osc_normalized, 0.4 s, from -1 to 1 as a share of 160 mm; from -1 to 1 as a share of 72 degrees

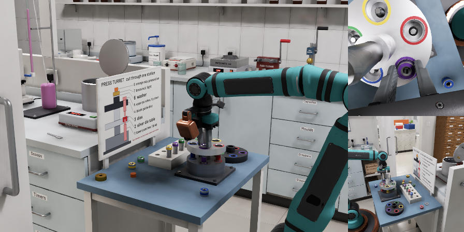R 406 27 940, 0 -14 -99, -100 0 0, 29. Camera -548 1196 1442, 67 -70 -26, -72 -69 1

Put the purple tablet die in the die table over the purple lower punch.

[-0.002, 0.000, -0.003, 0.000, 0.000, 0.000, 0.99]
